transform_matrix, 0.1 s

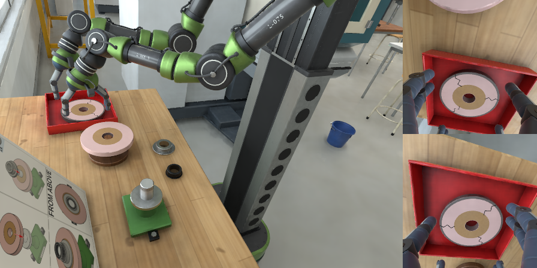R 592 -304 70, -7 11 -99, -96 -29 4, 111, tips 0 -63 146, 12 65 147, -12 65 147. L 564 -175 71, -3 -12 -99, 99 10 -4, 113, tips 0 66 146, 12 -63 147, -12 -65 147. Base. Camera 604 631 577, -43 -68 -60, -89 43 15
right matrix: 0.287 -0.955 -0.072 0.592 -0.950 -0.293 0.109 -0.304 -0.125 0.037 -0.991 0.070; gripper: 0.111; thumb: 0.000 -0.063 0.146; index: 0.012 0.065 0.147; middle: -0.012 0.065 0.147
left matrix: -0.104 0.994 -0.027 0.564 0.987 0.100 -0.125 -0.175 -0.121 -0.040 -0.992 0.071; gripper: 0.113; thumb: 0.000 0.066 0.146; index: 0.012 -0.063 0.147; middle: -0.012 -0.065 0.147
base: 0.000 0.000 0.000

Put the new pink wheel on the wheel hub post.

right matrix: 0.414 -0.906 -0.088 0.598 -0.901 -0.422 0.099 -0.262 -0.127 0.039 -0.991 0.091; gripper: 0.107; thumb: 0.000 -0.062 0.146; index: 0.012 0.062 0.147; middle: -0.012 0.061 0.147
left matrix: -0.239 0.971 -0.011 0.549 0.964 0.236 -0.127 -0.126 -0.120 -0.041 -0.992 0.093; gripper: 0.106; thumb: 0.000 0.063 0.146; index: 0.012 -0.061 0.147; middle: -0.012 -0.062 0.147
